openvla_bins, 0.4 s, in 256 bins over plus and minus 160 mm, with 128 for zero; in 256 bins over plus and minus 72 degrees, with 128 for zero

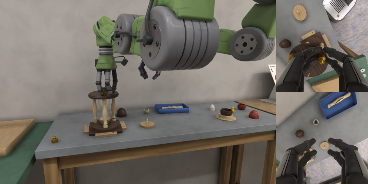R 65 -81 950, 0 98 19, 95 6 -31, 32, tips 19 -24 146, 18 24 146, -18 24 146, -18 -23 146. L -127 -2 763, 1 98 19, -25 19 -95, 1, tips 18 10 144, 18 -7 143, -18 -17 146, -18 17 147. Base. Camera 334, -1 -98 -20

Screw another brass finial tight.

128 128 128 128 128 128 65 128 128 128 128 128 128 128 128 128 128 128 128 121 130 120 129 202 143 11 128 133 130 128 121 131 128 121 131 128 135 131 128 128 128
